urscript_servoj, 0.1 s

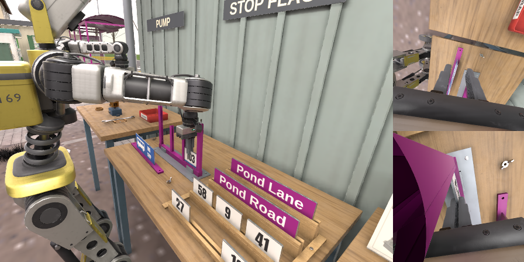R joints 83 29 -104 88 -96 73 -29, 470 -123 95, 0 0 -100, -100 1 0, 3. L joints 135 70 -125 120 106 -90 -46, 357 307 302, 0 0 -100, 100 -2 0, 30. Torso joints 436. Base. Camera -18 -779 493, 58 73 -35, 79 -61 3
servoj([1.4477, 0.5126, -1.8122, 1.5353, -1.6754, 1.2662, -0.5041]) # right
rq_move(248) # right
servoj([2.3525, 1.2299, -2.1739, 2.0909, 1.8486, -1.5780, -0.8039]) # left
rq_move(187) # left
set_torso([0.436])
set_base([0.000, 0.000, 0.0000])

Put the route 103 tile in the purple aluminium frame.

rq_move(186) # right
